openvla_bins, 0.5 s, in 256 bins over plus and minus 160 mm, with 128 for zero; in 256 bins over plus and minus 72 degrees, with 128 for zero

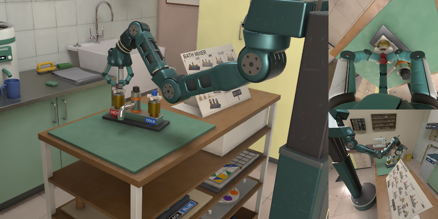R -180 -87 1428, -9 92 38, 96 18 -23, 16, tips 0 -16 134, 14 8 135, -15 8 135. Base. Camera 568, 4 -94 -35

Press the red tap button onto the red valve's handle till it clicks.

128 127 128 128 128 128 2 128 122 132 136 132 138 120 133 140 128 128 128
